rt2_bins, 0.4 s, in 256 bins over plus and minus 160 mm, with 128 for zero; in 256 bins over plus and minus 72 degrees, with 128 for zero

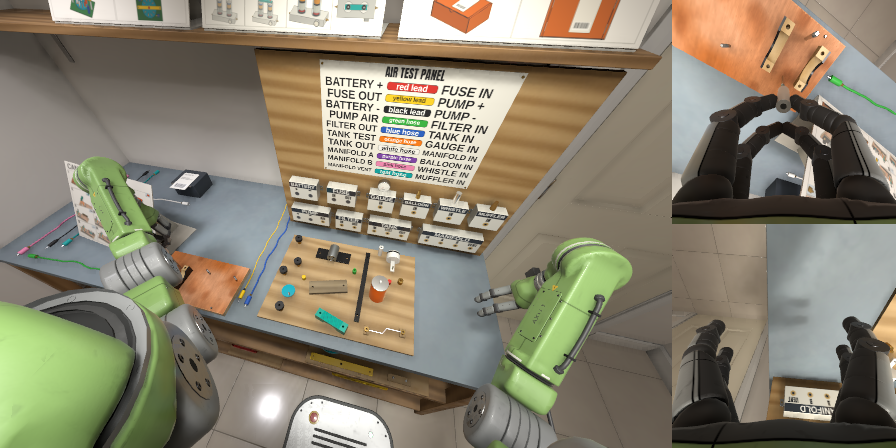R 447 -368 149, 11 -5 -99, -8 99 -6, 126, tips 18 -74 147, 18 74 147, -18 74 147, -18 -74 147. L 429 668 157, 1 1 -100, -48 88 0, 10, tips 18 12 146, 18 -14 146, -18 -7 146, -18 4 146. Base. Camera 110 19 744, 65 15 -74, 23 -97 0

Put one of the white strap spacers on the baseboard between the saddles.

0 128 128 128 128 128 128 0 128 128 128 128 128 128 128 128 128 128 128 128 129 128 124 128 128 128 255 128 128 128 128 128 128 128 128 128 128 128 128 128 128 128
